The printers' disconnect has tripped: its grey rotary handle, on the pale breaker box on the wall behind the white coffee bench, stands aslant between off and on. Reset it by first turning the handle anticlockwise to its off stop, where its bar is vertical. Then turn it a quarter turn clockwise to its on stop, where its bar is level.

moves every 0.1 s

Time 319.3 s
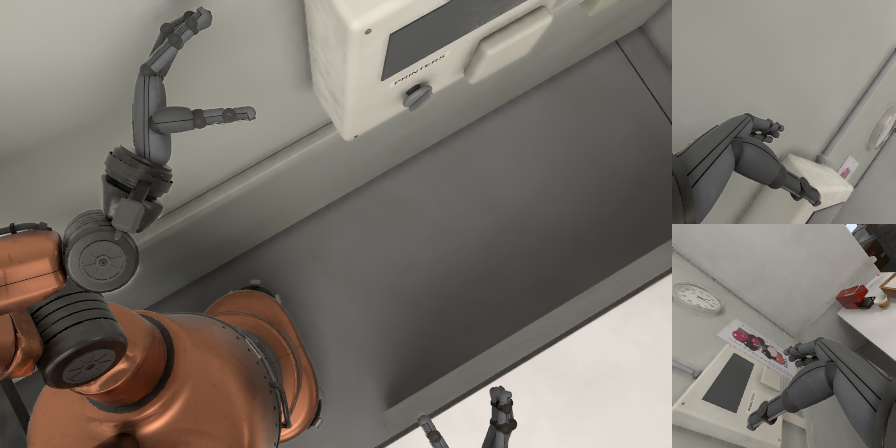C582 R535682222477485596594522526081t513490603i518589604m503590605r489590602e472636141 L471642306590492543544520412081t513510603i518411604m503411605r489410602e372641238

Rt500501500i500499500m500499500r500499500
R501501504499499501500t500512501i500488501m500488500r500488500
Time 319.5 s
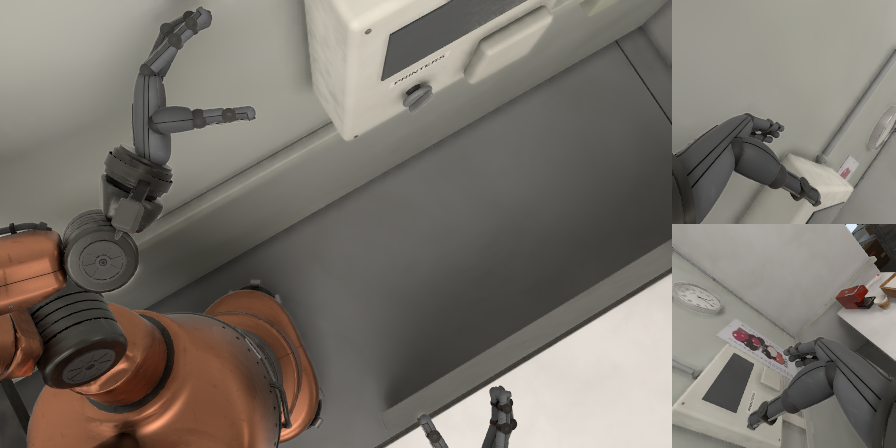C582 R535682222477486596594523526081t513491604i518588605m503589605r489589602e472636141 L471642306590492543544520412081t513510603i518411604m503411605r489410602e372641238

R504503509498498501500t500511501i500486501
R508508518497495502500t500514500i500487500m500488500r500489500
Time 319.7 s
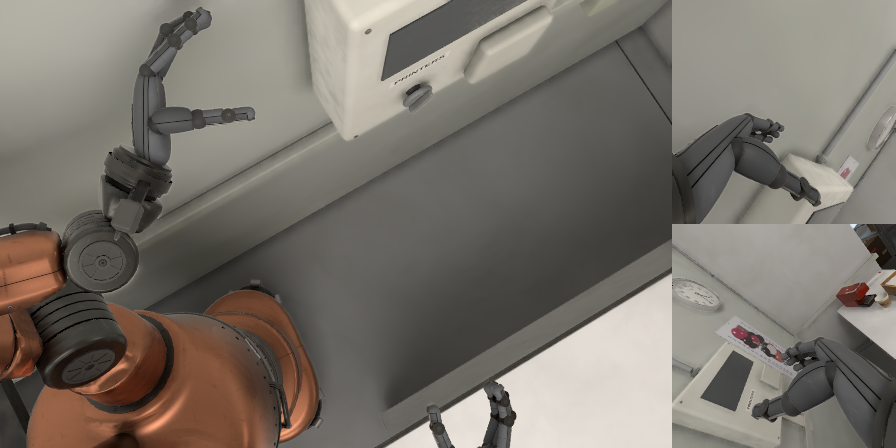C582 R536683225475487596593524528065t513500604i518577605m503579605r489579602e473637142 L471642306590492543544520412081t513510603i518411604m503411605r489410602e372641238

R512513529495493504500t500512500i500489500m500488500r500489500
R515517538494491506500t500513500i500488500m500488500r500488500
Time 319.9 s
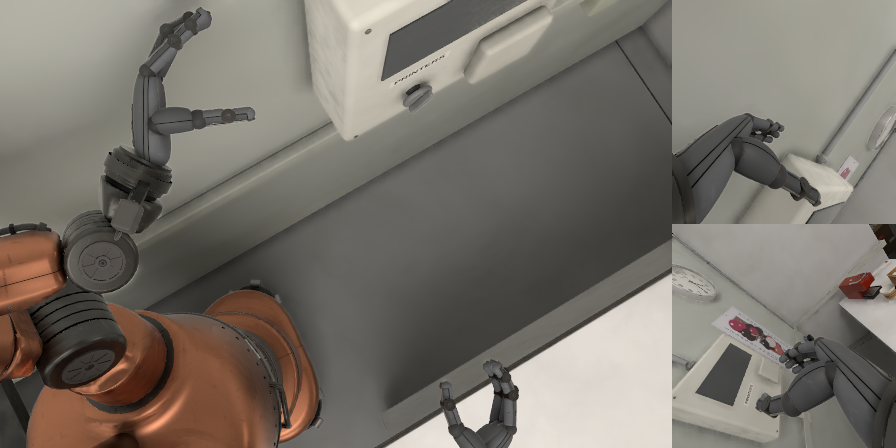C582 R539686232469490595590529532051t513508604i518570605m503572605r490573602e479638146 L471642306590492543544520412081t513510603i518411604m503411605r489410602e372641238

R515519544493490506500t500513500i500488500m500488500r500488500
R513522547493491506500t500512500i500489500m500488500r500488500
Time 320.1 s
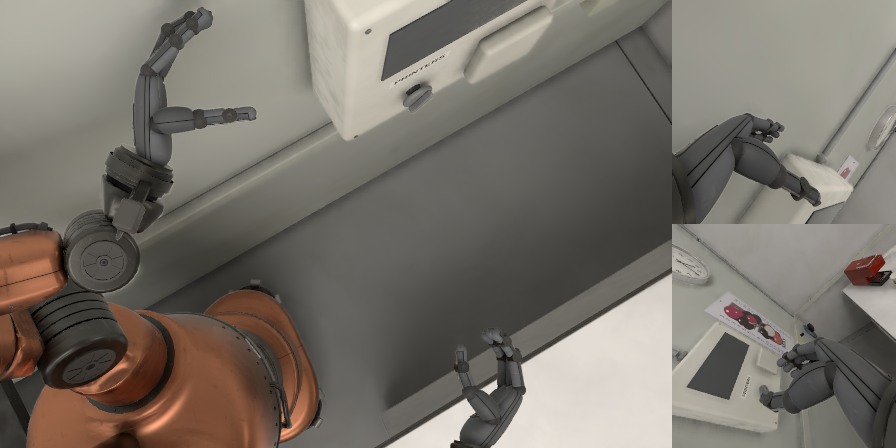C582 R542691242462494592586535538036t513515604i518562605m503565605r490565602e487640152 L472642306590492543544520412081t513510603i518411604m503411605r489410602e372641238

R511523548493492506500t500505499i500497499m500498499r500493500
R509524549493493505500t501518496i500490498m500495499r500494500
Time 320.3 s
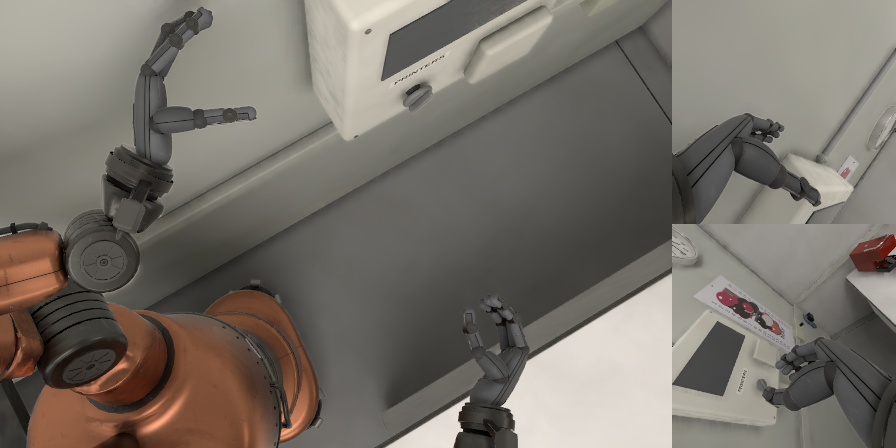C582 R544697253457496590582541541028t513520604i518559605m503562605r490560602e494644159 L472642306590492543544520412081t513510603i518411604m503411605r489410602e372641238

R507524549494494505500t500501500i500499500m500498500
R505525548495494505500t501511497i500492498m500494499
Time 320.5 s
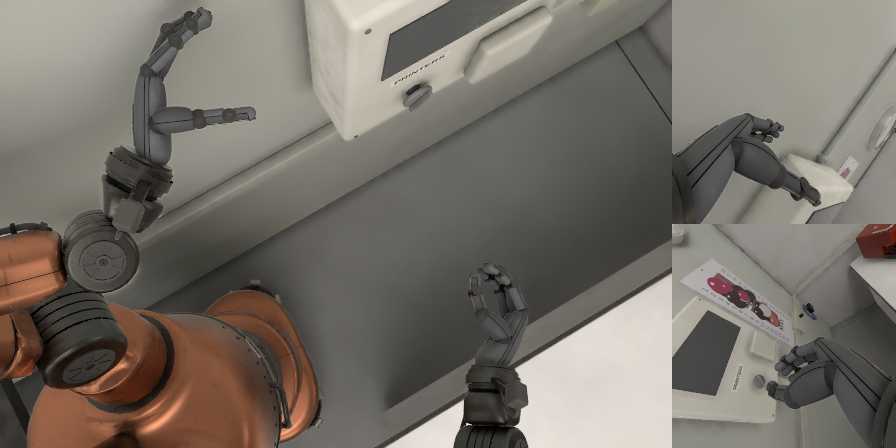C582 R545702263452499588578546543019t513526603i518555605m503559605r490558602e500648167 L471642306590492543544520412081t513510603i518411604m503411605r489410602e372641238

R504526548495495504500t500495502i500502501m500498501
R502527547495496504500t501507498i500496499m500498499
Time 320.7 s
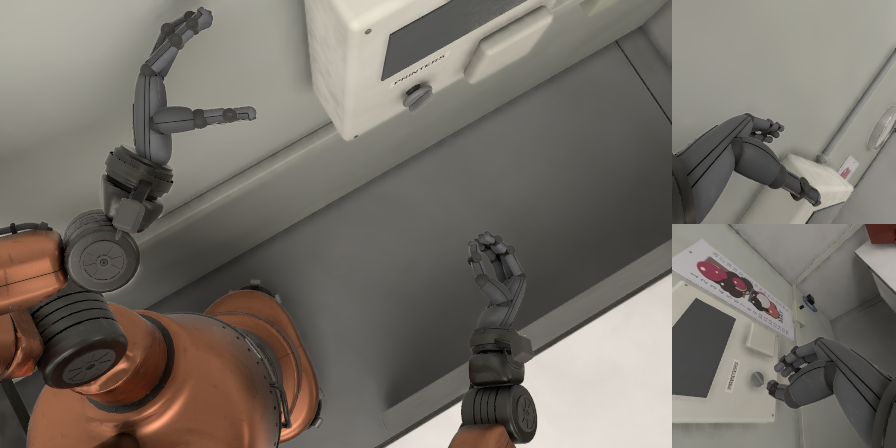C582 R546708274449500586575550544017t513526603i518554604m503557605r490557602e505653175 L472642306590492543544520412081t513510603i518411604m503411605r489410602e372641238

R500527547495497505500t499494502i500504502m500500501
R499527546496499505500i500503501
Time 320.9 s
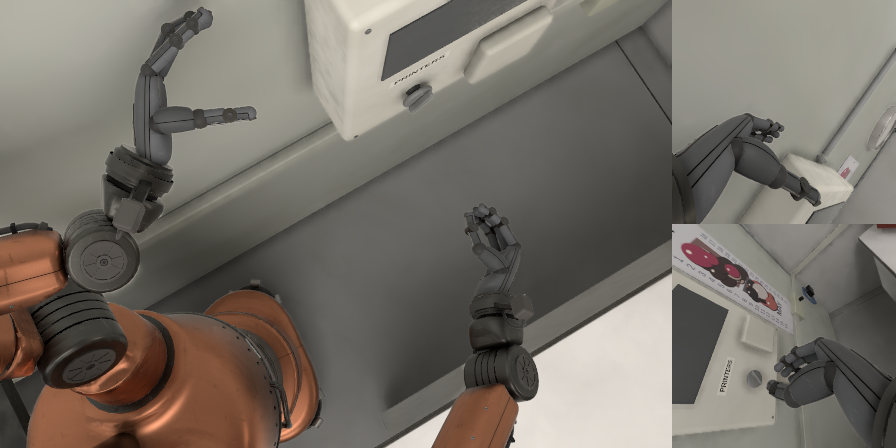C582 R546714285447501585572554544017t513526603i518555605m503557605r490557602e508659184 L472642306590492543544520412081t513510603i518411604m503411605r489410602e372641238

R497528546497499505500
R496529544497500505500
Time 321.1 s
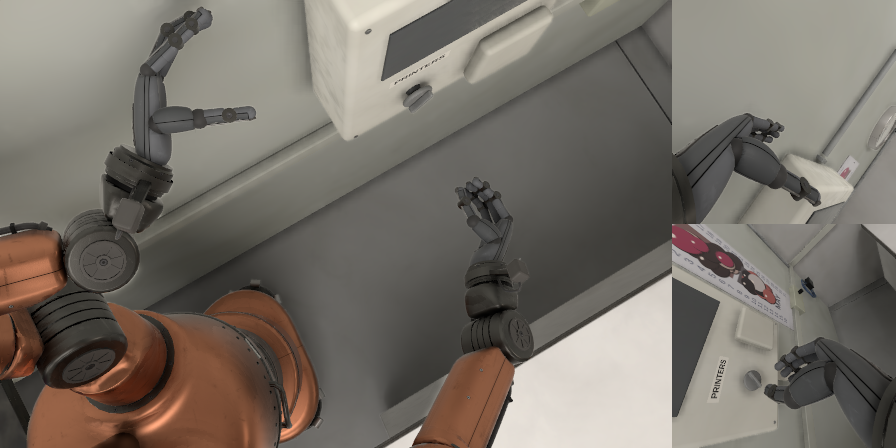C582 R545721295446501584569558543022t512523604i518557605m503557606r490557602e510665192 L471642306590492543544520412081t513510603i518411604m503411605r489410602e372641238

R496529542498501504500
R495527537498502504500
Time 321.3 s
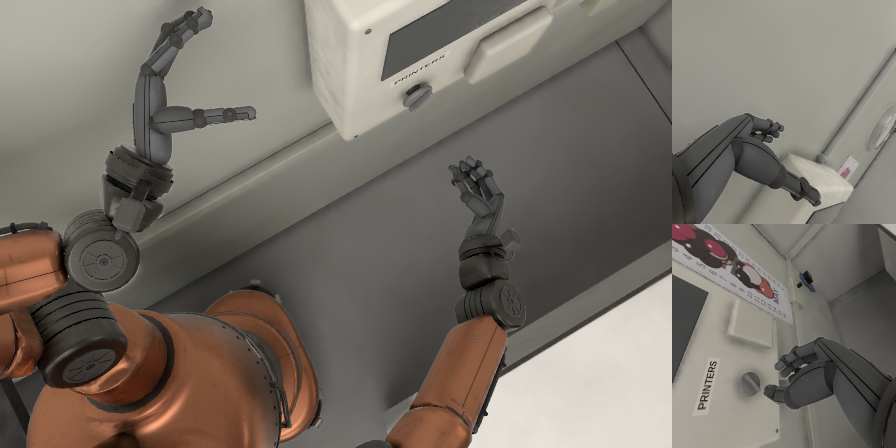C582 R544727304447501585567561542022t512522605i518557605m503557606r490557602e511672199 L472642307590492543544520412081t513510603i518411604m503411605r489410602e372641238

R495524531498502504500e496525528
R496518523499502503500e496520521
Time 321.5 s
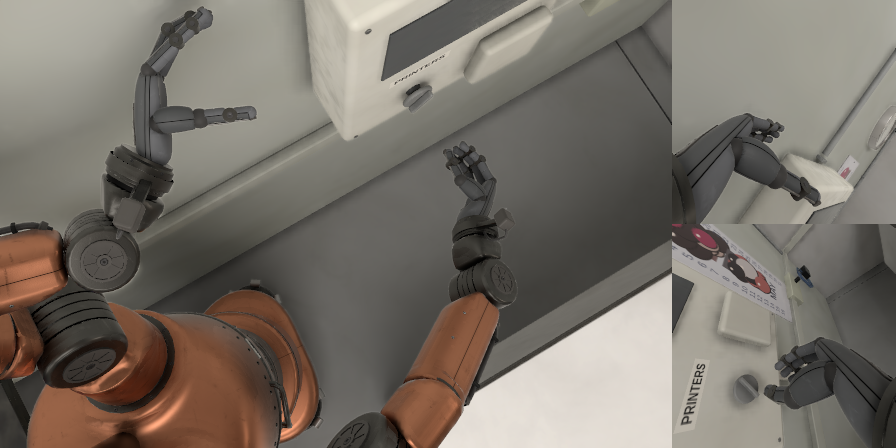C582 R543733310448501585566563540022t512522605i518557605m503557606r490557602e510678206 L472642307590492543544520412081t513510603i518411604m503411605r489410602e372641238

R497512514e498513513
R499506507500501501500
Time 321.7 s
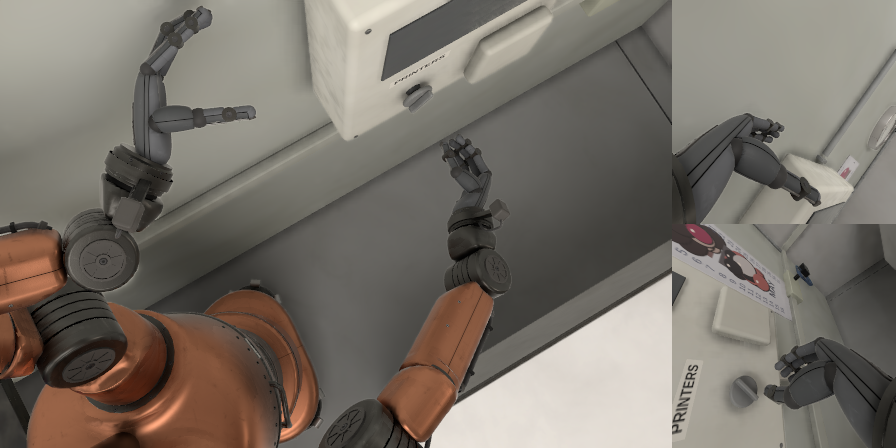C582 R543735313448500586566564540022t512522605i518557605m503557606r490557602e510681209 L471642307590492543544520412081t513510603i518411604m503411605r489410602e372641238

hold
hold
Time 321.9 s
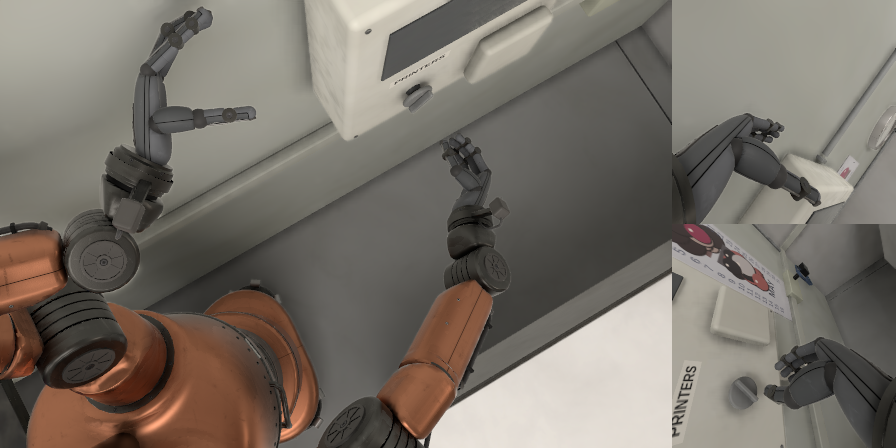C582 R543735313449500586566564539022t512522605i518557605m503557606r490557602e509682209 L472642306590492543544520412081t513510603i518411604m503411605r489410602e372641238

hold
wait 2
R495500508
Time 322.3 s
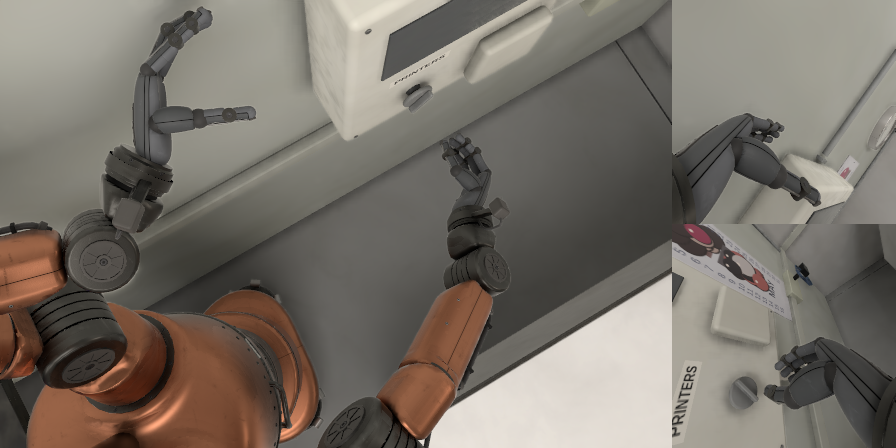C582 R543735313449500586566564539022t512522605i518557605m503557606r490557602e509682209 L471642306590492543544520412081t513510603i518411604m503411605r489410602e372641238

R491499517
R486499524
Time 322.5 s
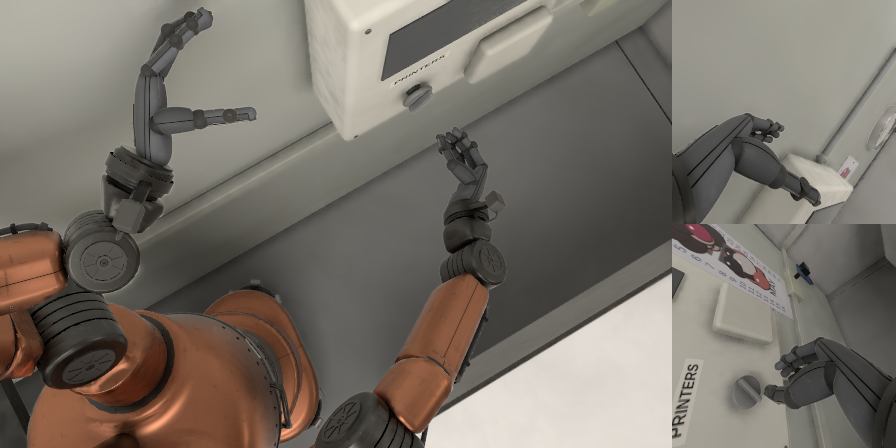C582 R541735317449500586566564539022t512522605i518557605m503557606r490557602e508683212 L472642306590492543544520412081t513510603i518411604m503411605r489410602e372641238

R484499527500501500500
R485499527
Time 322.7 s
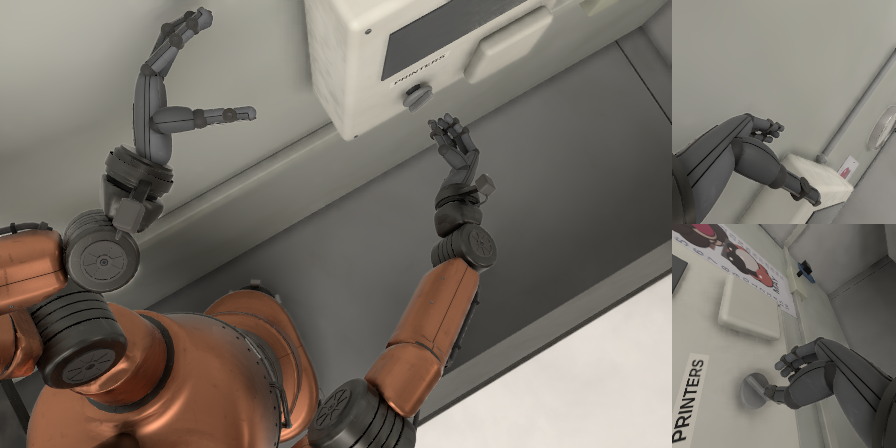C582 R537735323449500586566564539022t512522605i518557605m503557606r490557602e506685215 L472642307590492543544520412081t513510603i518411604m503411605r489410602e372641238

R487499523
R491500516
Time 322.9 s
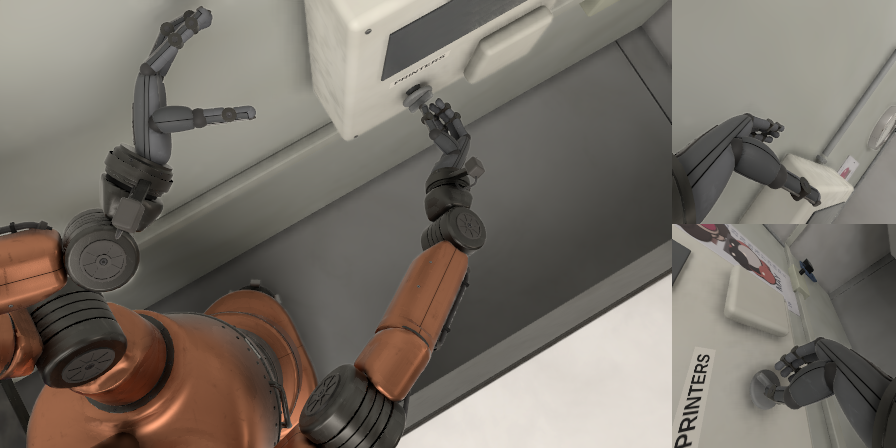C582 R534735328449500586566564539022t512522605i518557605m503557606r490557602e504687219 L471642307590492543544520412081t513510603i518411604m503411605r489410602e372641238

R494499509
R497500504
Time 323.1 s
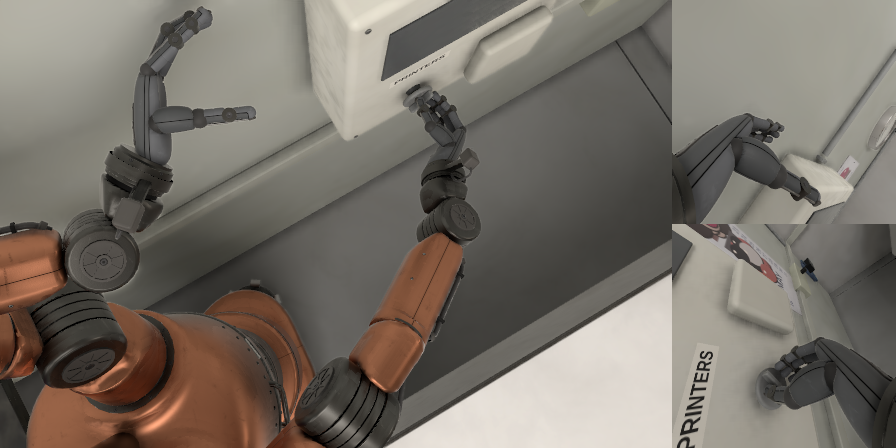C582 R533735330449500586566564539023t512522605i518557605m503557606r490557602e503688220 L472642306590492543544520412081t513510603i518411604m503411605r489410602e372641238

hold
R498499502
